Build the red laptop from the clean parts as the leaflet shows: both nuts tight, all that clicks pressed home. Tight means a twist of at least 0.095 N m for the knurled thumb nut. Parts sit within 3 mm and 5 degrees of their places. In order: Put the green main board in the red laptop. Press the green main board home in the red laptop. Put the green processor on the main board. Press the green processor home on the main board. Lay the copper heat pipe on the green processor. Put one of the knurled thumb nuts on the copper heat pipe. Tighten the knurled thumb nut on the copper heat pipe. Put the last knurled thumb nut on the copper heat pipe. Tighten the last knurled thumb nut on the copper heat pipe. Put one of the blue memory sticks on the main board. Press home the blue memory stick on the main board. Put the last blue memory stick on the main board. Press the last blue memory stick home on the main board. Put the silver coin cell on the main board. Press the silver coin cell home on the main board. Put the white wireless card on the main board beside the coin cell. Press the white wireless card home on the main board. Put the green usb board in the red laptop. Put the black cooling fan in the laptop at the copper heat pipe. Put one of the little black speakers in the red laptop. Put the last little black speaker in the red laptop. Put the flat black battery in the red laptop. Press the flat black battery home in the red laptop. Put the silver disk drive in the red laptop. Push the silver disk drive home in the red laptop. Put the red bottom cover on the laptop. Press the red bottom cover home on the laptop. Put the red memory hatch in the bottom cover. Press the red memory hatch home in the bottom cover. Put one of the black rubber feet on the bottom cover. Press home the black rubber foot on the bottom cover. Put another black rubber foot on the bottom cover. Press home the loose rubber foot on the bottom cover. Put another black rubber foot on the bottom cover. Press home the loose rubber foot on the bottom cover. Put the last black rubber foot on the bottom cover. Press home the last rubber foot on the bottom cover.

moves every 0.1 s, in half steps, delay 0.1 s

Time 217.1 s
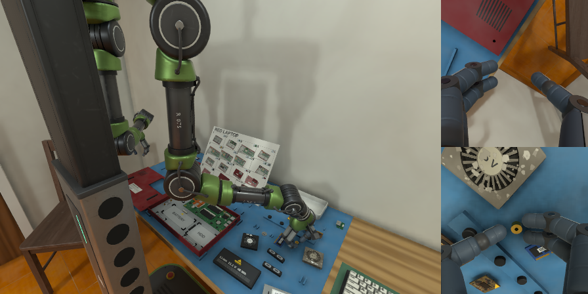C524 R572659389500600500405500468017t500483629i512517631m488517631e473578376 L378632529500600500402500520042t500530646i512471646m488471647e397578439

hold
hold
R496504498500500500500t500503501i500495500m500495500
Rt500504501
Rt500504501i500495500m500494500
Rt500505500i500494499m500494499
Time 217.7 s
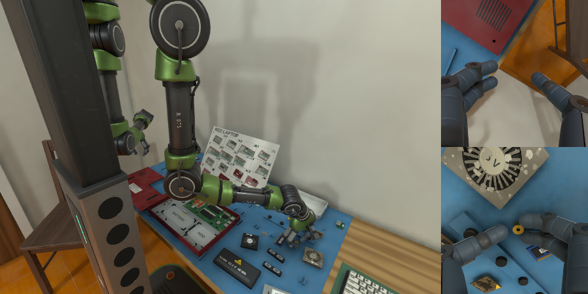C524 R573659389501600500405501468009t500485630i512512631m488512631e473578376 L378632529500600500402500520042t500530646i512471646m488471647e397578439

R495504497t500505500i500494500m500494500
Rt500505500i500495500m500495500
Rt500500501i500498500m500495500
Rt500501499i500499499m500499499
hold
